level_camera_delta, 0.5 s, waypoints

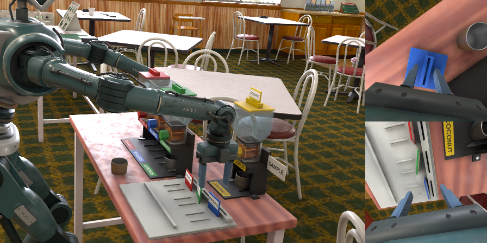R 137 566 1180, 0 100 0, 91 0 42, 70. L -3 639 1819, 23 97 -11, -42 -1 -91, 39. Base. Camera 667, 3 31 95, 100 -8 0

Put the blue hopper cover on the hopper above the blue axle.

R500500500 L500499500500500500470 B500500500
